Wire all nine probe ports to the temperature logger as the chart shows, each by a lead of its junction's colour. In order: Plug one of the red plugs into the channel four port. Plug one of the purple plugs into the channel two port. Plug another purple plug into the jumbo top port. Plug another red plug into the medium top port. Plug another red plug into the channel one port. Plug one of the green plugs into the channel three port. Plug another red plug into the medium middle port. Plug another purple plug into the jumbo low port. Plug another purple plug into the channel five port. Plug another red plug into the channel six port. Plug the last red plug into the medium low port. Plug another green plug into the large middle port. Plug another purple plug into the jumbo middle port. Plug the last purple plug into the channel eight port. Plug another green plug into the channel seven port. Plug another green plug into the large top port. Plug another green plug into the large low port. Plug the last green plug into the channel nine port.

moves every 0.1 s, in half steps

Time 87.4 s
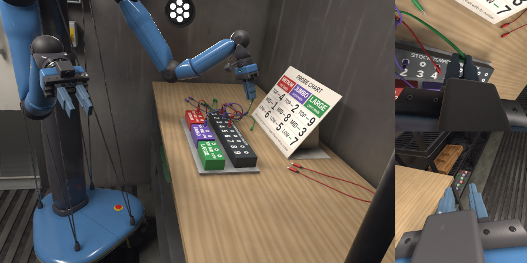C526 R447570401557536427421500438027e379607487 L568601536534591476531465411010e484591569

L437502515535530464500
L435510516535528464500
L437520519533524465500
L448534518529520470500
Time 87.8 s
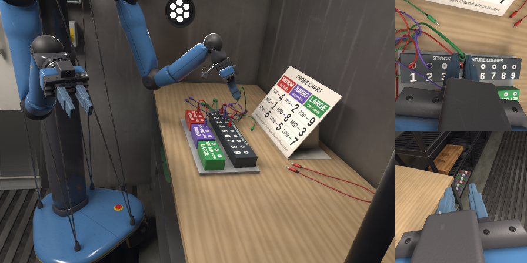C526 R447570401557537427421500438027e379607487 L554603540555583490504485401010e463602571

L460548514525516475500
L475554509518510483500
L487552505510506490500
L495546503504502495500
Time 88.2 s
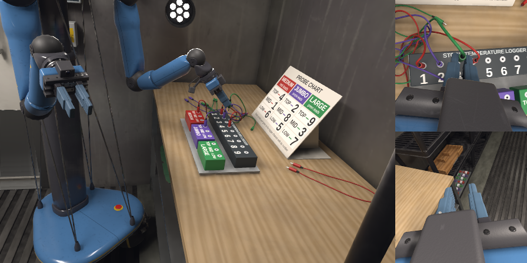C526 R446570401557536427421500438027e379607487 L548614542565576496494500400010e446606577

L498536501
L500518500
hold
hold
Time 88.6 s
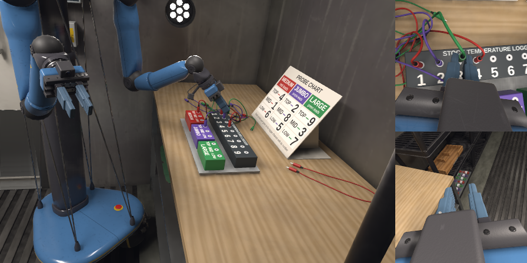C526 R447570401557536427421500438027e379607487 L547619542566575496494500400010e444607578

hold
hold
hold
L498510501
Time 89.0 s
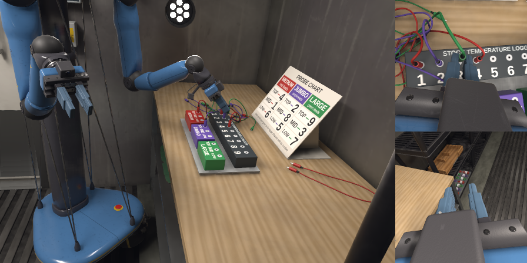C526 R447570401557536427421500438027e379607487 L547619542566575496494500400010e444607578

L498520501
L500522500
L500522500
L500520500
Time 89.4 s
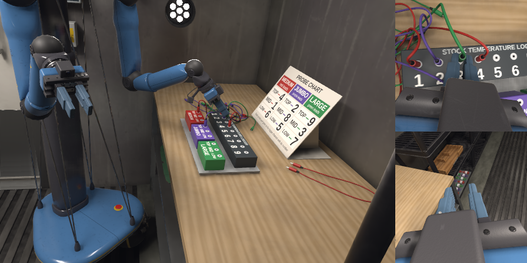C526 R447570401557536427421500438027e379607487 L547623542566575496494500400010e442607579

L500516500
L498512501
L500508500
L500504500
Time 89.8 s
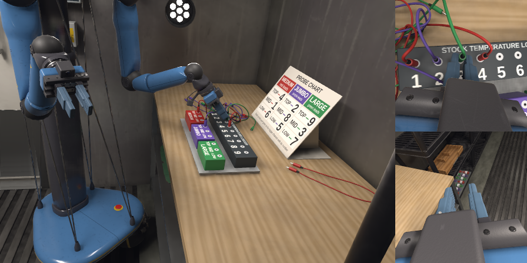C526 R447570401557536427421500438027e379607487 L547626542566575496494500400010e442607580

hold
hold
L498510501
L498518501501500502500
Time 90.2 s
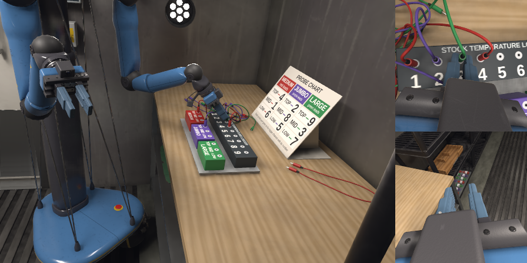C526 R447570401557536427421500438027e379607487 L547627542566575496494500400010e441607580

L497526502503500505500
L495532503503500510500
L495534503
L495528503502500508500
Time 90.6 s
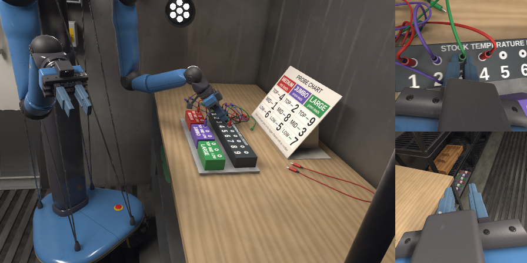C526 R446570401557536427421500438027e379607487 L547629542566575496494501400010e441607580

L495526503503500510500
hold
L497514502500500504500
L498504501498500501500
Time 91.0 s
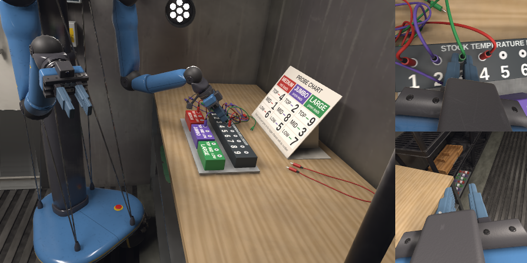C526 R446570401557536427421500438027e379607487 L547629542566575496494500400010e441607580

L500502500
hold
hold
L500502500500500500500
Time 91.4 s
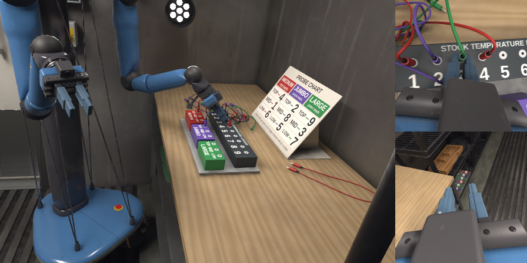C526 R446570401557536427421500438027e379607487 L547629542566575496494500400010e441607580

hold
L500502500500500500517
hold
hold
hold
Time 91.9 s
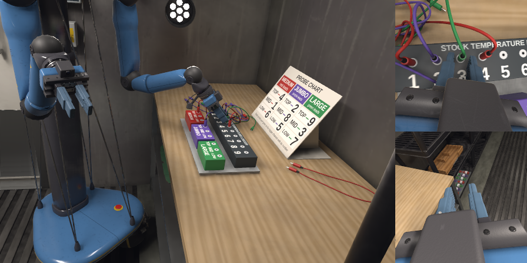C526 R447570401557536427421500438027e379607487 L547630542566575496494500400027e441607580

hold
hold
L497496502
L485482502
L473466501
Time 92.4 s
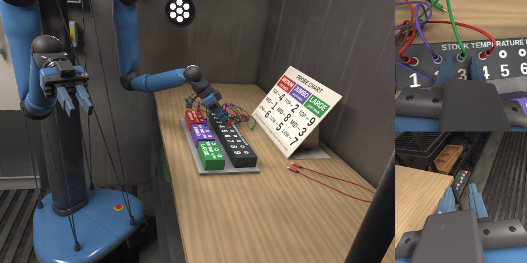C526 R447570401557536427421500438027e379607487 L546628542566575496494500400027e440607580

L478450501501500502500
L490440503504502502500
L499426507510508506500
L504418516517512509500
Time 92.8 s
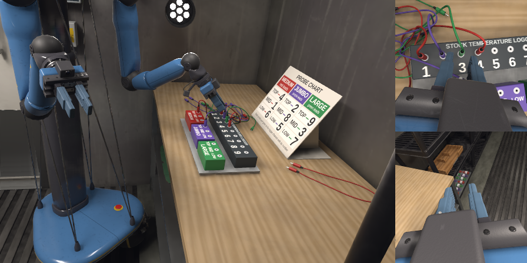C526 R446570401557536427421500438027e379607487 L543617543564576497492502400027e443607579

L518414527521516513500
L529414539524522518500
L544426553527528519500
L556444567529530518500
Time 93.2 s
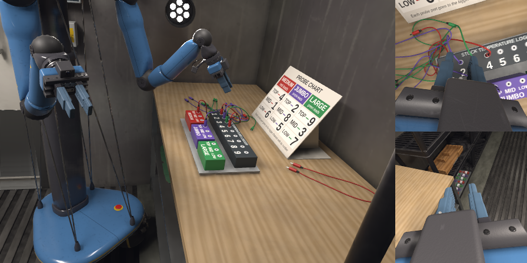C526 R446570401557536427421500438027e379607487 L549597551554584501473519406027e462602572

L567464577527534515500
L574482582526536513500
L571504581525538516500
L564524576522538522500
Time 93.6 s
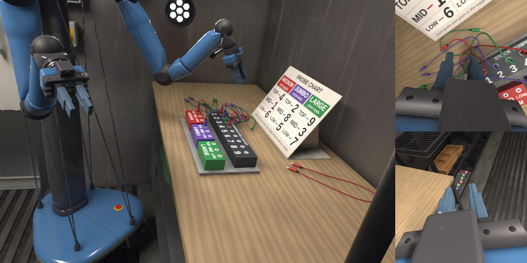C526 R447570401557536427421500438027e379607487 L564593569545589505446531422027e480595576

L555542565519536529500
L545556555514534533500
L535564545508530535500
L527570535505528534500
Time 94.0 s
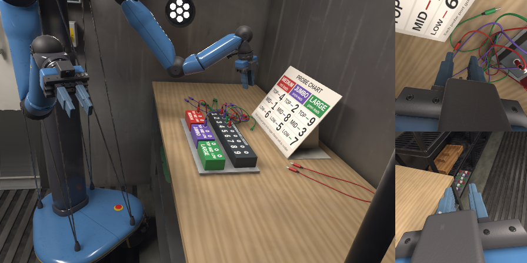C526 R447570401557536427421500438027e379607487 L575605581523597505421522442027e492587581

L521580529502530529500
L518586524500530521500
L514584520499526514500
L510578513497522511500
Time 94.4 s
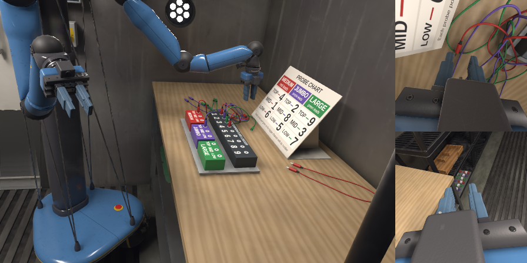C526 R447570401557536427421500438027e379607487 L578620587507600503409508459027e498582584

L507570508496516509500
L505560504497512506500
L503546501499508503500
L500534500500504500500
